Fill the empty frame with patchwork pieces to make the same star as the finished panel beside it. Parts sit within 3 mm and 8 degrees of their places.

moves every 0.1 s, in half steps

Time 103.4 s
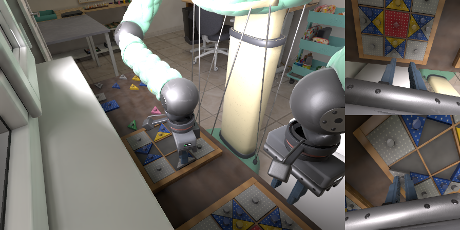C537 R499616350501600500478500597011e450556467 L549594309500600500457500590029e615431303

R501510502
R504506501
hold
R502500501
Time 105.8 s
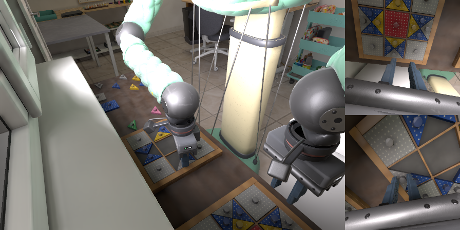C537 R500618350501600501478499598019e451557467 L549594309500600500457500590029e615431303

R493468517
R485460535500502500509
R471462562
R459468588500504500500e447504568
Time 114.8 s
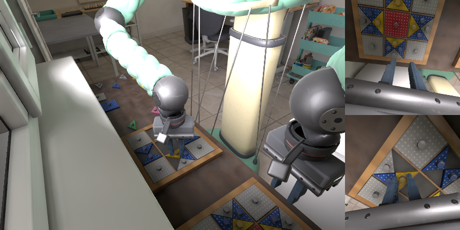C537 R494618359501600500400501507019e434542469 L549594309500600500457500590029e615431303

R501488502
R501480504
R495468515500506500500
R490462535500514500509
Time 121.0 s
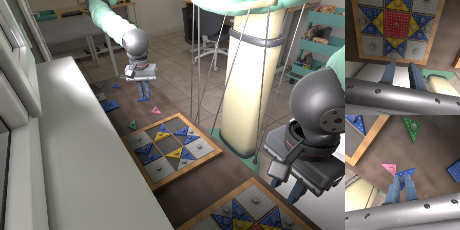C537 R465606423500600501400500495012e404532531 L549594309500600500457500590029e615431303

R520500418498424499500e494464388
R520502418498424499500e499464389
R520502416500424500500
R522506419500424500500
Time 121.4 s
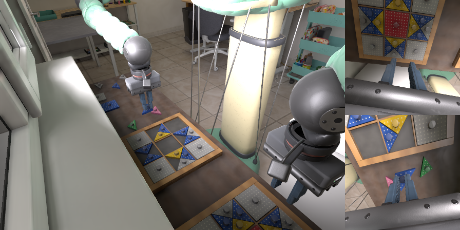C537 R468607404500600501418500442012e403525508 L549594309500600500457500590029e615431303

R521510421500424500500
R518514424498428499500
R518518432498436499500
R513516450498452499500
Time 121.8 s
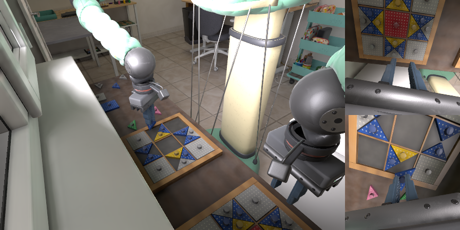C537 R472610390500600501453501412012e407520490 L549594309500600500457500590029e615431303

R508512471498470501500
R503508488
R502504499500496500500e507498483
hold
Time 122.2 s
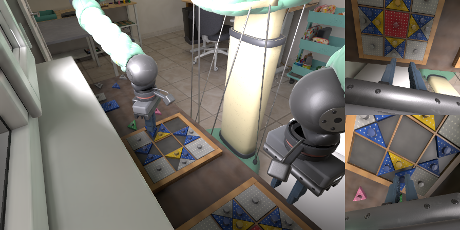C537 R473613384500600500471500404012e408519485 L549594309500600500457500590029e615431303

hold
hold
R501508502
R501516502
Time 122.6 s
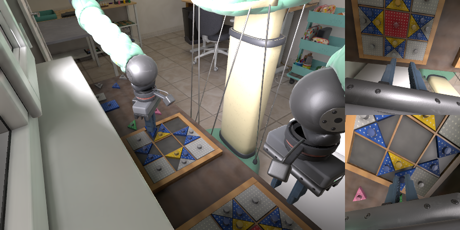C537 R473613383500600500471500404012e408519485 L549594309500600500457500590029e615431303

R501520504
R499516504
R499510502
R500504500
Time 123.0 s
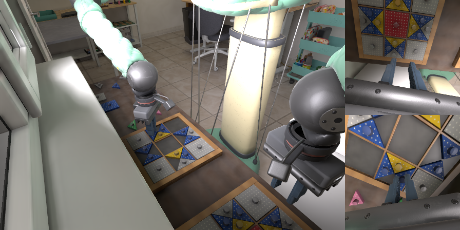C537 R473618384500600500471500404012e409522485 L549594309500600500457500590029e615431303

R499502502
R499502502
hold
hold
R501500502500500500510
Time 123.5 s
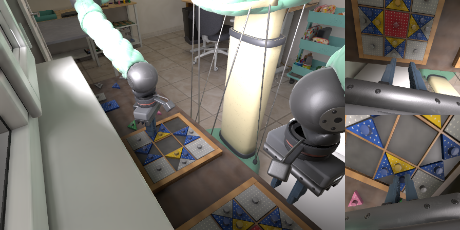C537 R473618384500600500471500404012e410522485 L549594309500600500457500590029e615431303

R501498502500500500507
hold
hold
hold
hold
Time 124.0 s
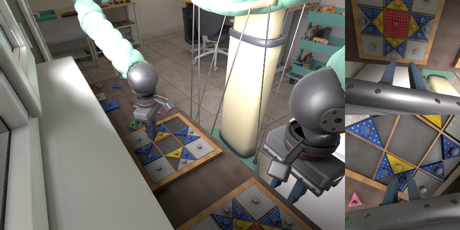C537 R473619383500600501471500404019e410522485 L549594309500600500457500590029e615431303

R499490502
R499484502
R496474507500504500500
R486466519498514499500
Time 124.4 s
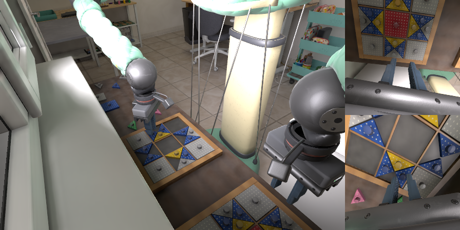C537 R472615384500600501468500405019e409521485 L549594309500600500457500590029e615431303

R466460538499530498509
R445464559499548498500
R429474577497562497500e466502601
R417482590497572497500e466506621
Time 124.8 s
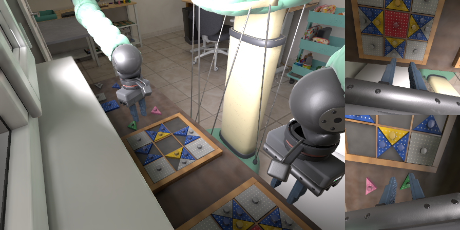C537 R460609397501600498436499423028e402520502 L549594309500600500457500590029e615431303

R413488591497574495500e475510626
R410490592497578497500e482514632
R413492589494576498500e491512629
R410498594494578498500e497508630
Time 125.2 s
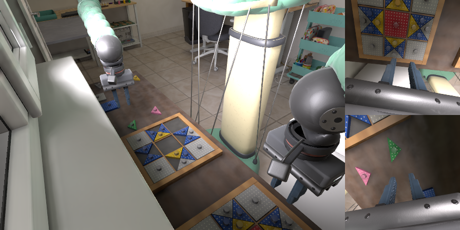C537 R441607416502600494405500470028e398522531 L549594309500600500457500590029e615431303

R408498592494576498500
R411500590496576499500
R408506592496576501500
R408512592496576501500
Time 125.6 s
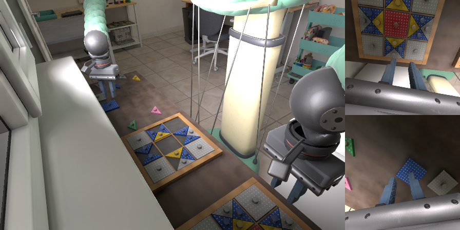C537 R422608436498600490403500525028e400523559 L549594309500600500457500590029e615431303

R408520592495576503500e524504597
R408524587495574503500e524502582
R420524572495562503500e521504563
R440524555497548503500e517508541
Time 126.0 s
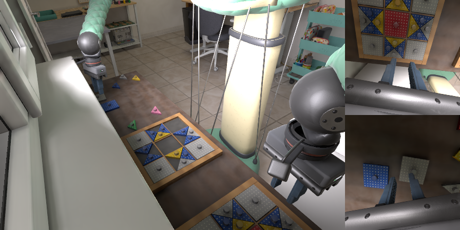C537 R406613451492599490423500564028e406523578 L549594309500600500457500590029e615431303

R462518537499530502500
R485508516499514502500
R494502505
hold
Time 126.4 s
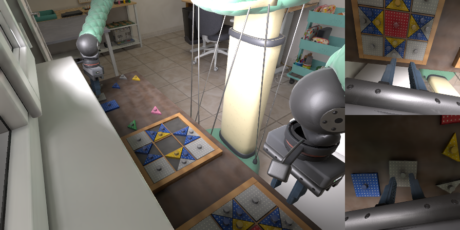C537 R401616456489599491434500575028e408524582 L549594309500600500457500590029e615431303

hold
hold
R499506502
R498516501
R499520502
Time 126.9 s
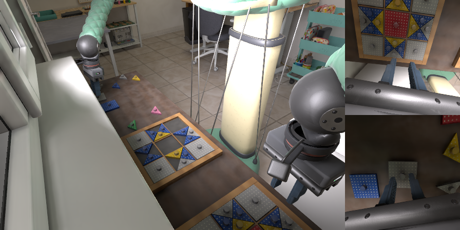C537 R400618456489599491434500575028e408525581 L549594309500600500457500590029e615431303

R500518500
R501514502
R501510502
hold
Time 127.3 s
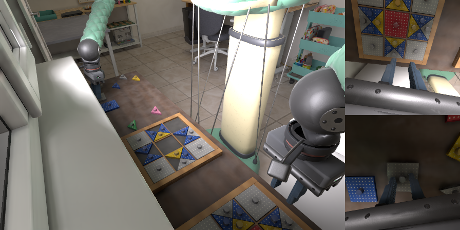C537 R400621455489599491434500575028e409526581 L549594309500600500457500590029e615431303

hold
R501496502500500500472
hold
hold
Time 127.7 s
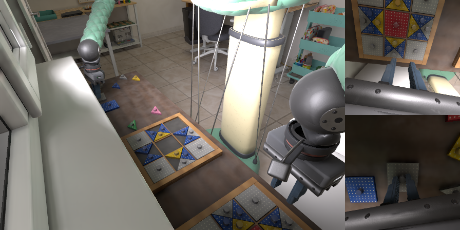C537 R400621455489599491434500575013e409526580 L549594309500600500457500590029e615431303

hold
hold
hold
R503486505
R507470504
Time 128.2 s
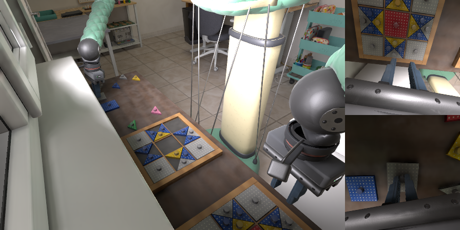C537 R400619456489599491434500575012e409526581 L549594309500600500457500590029e615431303

R519454499
R538444490e489486488
R564446473500498500500
R586454455
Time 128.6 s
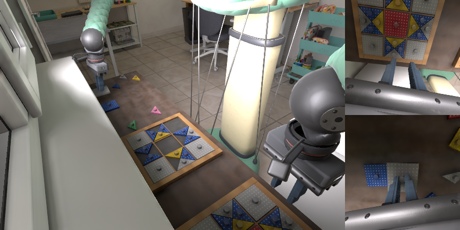C537 R410609451489599491433500574012e407524580 L549594309500600500457500590029e615431303

R599472441501498498500
R602482436500498500500e496536422
R605488435500496500500e499538412
R605490435e502540407
